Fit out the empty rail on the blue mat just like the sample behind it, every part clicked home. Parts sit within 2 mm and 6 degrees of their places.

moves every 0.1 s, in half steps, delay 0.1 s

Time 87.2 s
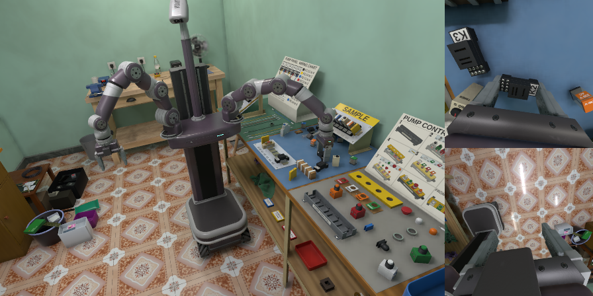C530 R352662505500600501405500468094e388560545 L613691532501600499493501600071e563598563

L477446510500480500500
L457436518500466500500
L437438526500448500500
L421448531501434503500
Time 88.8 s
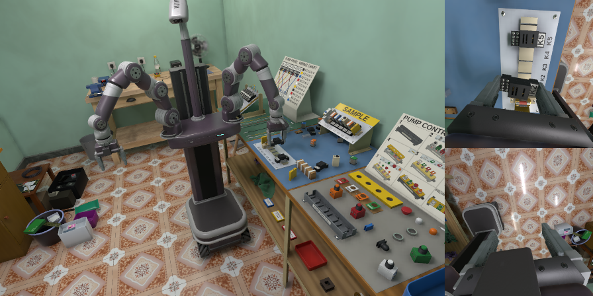C530 R352662505500600501405500468094e388560545 L554679555501600500403501475071e527563578

L491530504
L499520502500498500500
L499512502
L499506502
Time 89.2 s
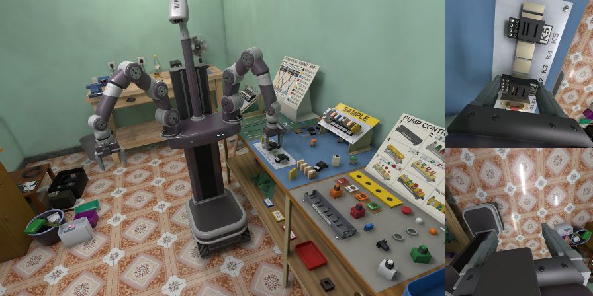C530 R352662505500600501405500468094e388560545 L553685556501600500404501471071e530565576

hold
L502500501
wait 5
L501500503
hold
hold
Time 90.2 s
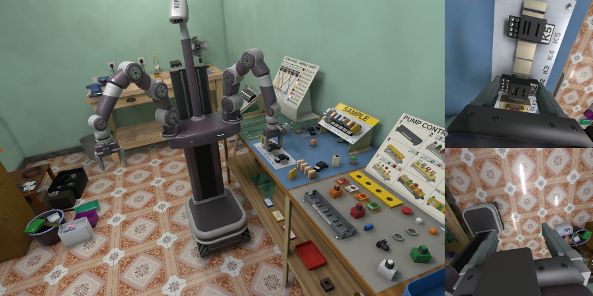C530 R352662505500600501405500468094e388560545 L553686556501600500404501470071e530566575

hold
L500502500
L499506497
L498508499
L500510500
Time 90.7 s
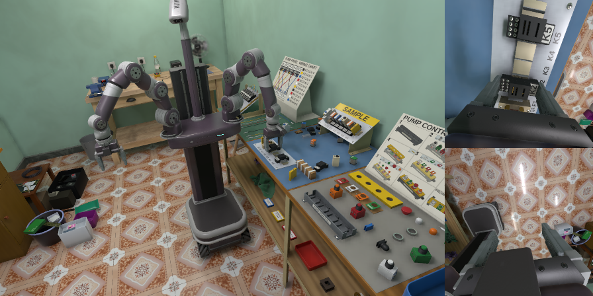C530 R352662505500600501405500468094e388560545 L553687555501600500404501471071e531566574

L499512502
L499512502
L501512503
L500512500
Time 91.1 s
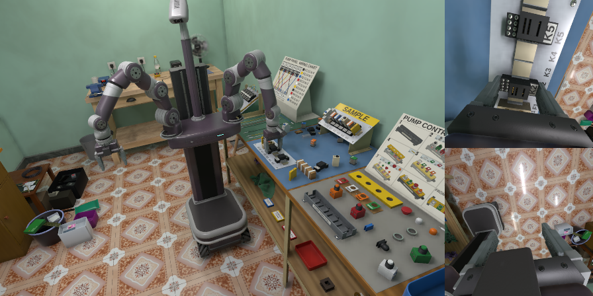C530 R352662505500600501405500468094e388560545 L553690555502600500404502470071e532568573

L500516500
L499520502
L499520502
L499520502500500500500
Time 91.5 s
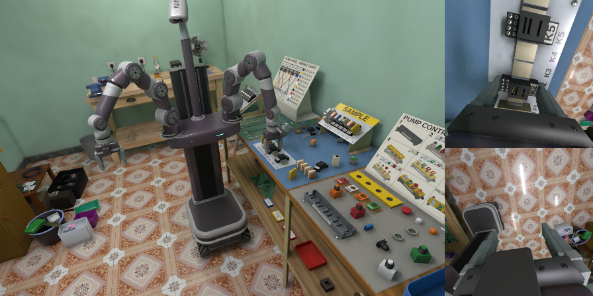C530 R351662505500600501405500468094e388560545 L553690555502600499404501470071e533569573

hold
hold
L499512502
L500504500
L500500500
